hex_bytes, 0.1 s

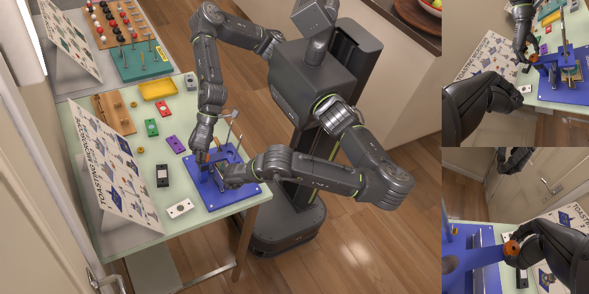R 5 899 719, 1 100 1, -31 1 -95, 27, tips 12 20 104, 20 58 105, 6 60 105, -8 34 51, -17 33 46. L 95 845 574, 0 100 0, 92 0 -39, 0, tips 12 -35 104, 20 -42 105, 5 -42 105, -8 -35 51, -18 -34 46. Base. Camera 1046, 5 76 64, 100 -6 0

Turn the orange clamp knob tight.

7F98028037FC7FCA5CD988008008008008008008008008008017FF7F48008008007FC802802800800800FFF800800800800800800800800800800800800800800800800800800
